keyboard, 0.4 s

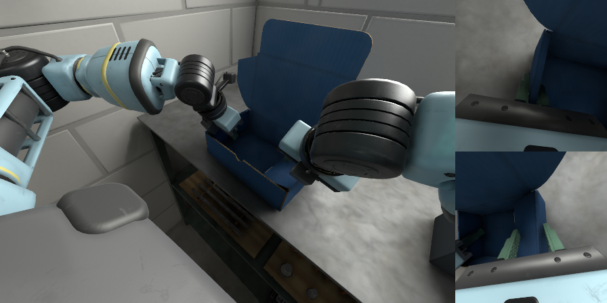R 152 275 240, 15 83 53, 75 25 -61, 48. L 12 322 403, 35 88 33, 69 0 -73, 10. Base. Head 37 44. Camera 342, 0 70 72, 100 0 0

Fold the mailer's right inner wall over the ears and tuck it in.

R> d8 f23 s7 k9 e7 l8 x15 L> x1
